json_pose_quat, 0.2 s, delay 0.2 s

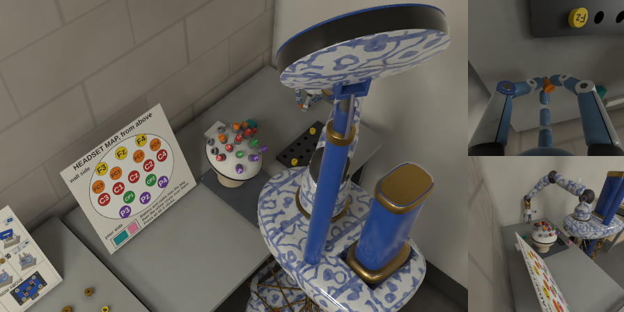R 487 -336 800, 9 21 -97, 39 89 23, 16, tips 0 -13 144, 16 7 145, -16 6 146. Base. Camera -493 748 2331, 49 -37 -79, -61 -79 -1
{"arm": {"position": [0.487, -0.336, 0.800], "rotation": [0.024, 0.202, 0.972, 0.115], "gripper": 0.016, "thumb": [0.000, -0.013, 0.144], "index": [0.016, 0.007, 0.145], "middle": [-0.016, 0.006, 0.146]}, "base": [0.000, 0.000, 0.000]}

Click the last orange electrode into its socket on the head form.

{"arm": {"position": [0.486, -0.337, 0.773], "rotation": [0.044, 0.198, 0.958, 0.204], "gripper": 0.002, "index": [0.009, 0.005, 0.143], "middle": [-0.008, 0.005, 0.143]}}
